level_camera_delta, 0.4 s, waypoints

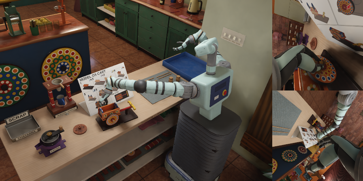R 359 867 1775, -80 36 48, -42 26 -87, 72, tips 12 -3 104, 18 81 105, 4 81 106. L -186 1204 1372, 26 92 -31, 86 -7 51, 1, tips 12 -30 104, 13 -49 105, 6 -37 56. Base. Camera 2088, 2 60 80, 100 -4 0

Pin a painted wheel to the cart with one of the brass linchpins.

R500500500500500500501t500500500i500500500m500500500 L500500499500500500504t500502500i500496500m500500501 B500500500
